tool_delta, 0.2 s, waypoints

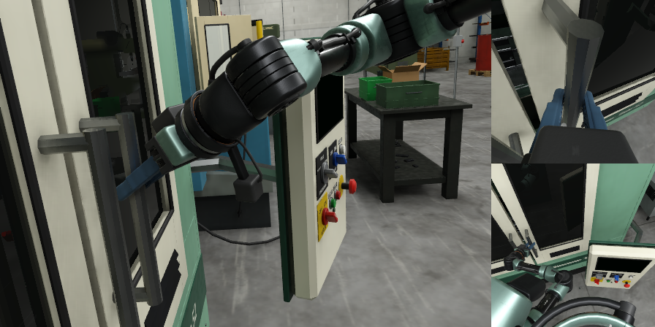R -158 165 504, -72 54 44, 52 0 86, 22. Camera 1302, -2 28 96, 100 8 0

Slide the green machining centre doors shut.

R497484497502500499479
